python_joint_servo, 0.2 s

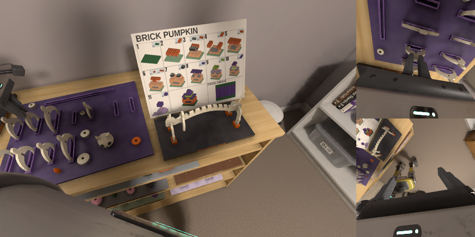R joints 168 40 -127 86 -37 115 -141, 316 -250 553, 0 0 -100, 0 -100 0, 110. L joints 104 101 -117 83 -91 76 -70, 280 617 99, 1 0 -100, -81 -59 -1, 13. Torso joints 480. Base. Head 17 53. Camera 111 21 505, 58 17 -80, 29 -96 0
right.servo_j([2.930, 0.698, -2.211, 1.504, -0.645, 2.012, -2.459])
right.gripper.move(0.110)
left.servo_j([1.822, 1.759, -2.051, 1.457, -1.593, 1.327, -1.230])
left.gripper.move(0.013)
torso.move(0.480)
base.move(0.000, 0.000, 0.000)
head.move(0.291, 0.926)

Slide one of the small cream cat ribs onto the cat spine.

right.servo_j([2.929, 0.696, -2.211, 1.500, -0.645, 2.014, -2.461])
left.servo_j([1.901, 1.788, -1.959, 1.511, -1.638, 1.502, -1.212])
left.gripper.move(0.000)
torso.move(0.479)
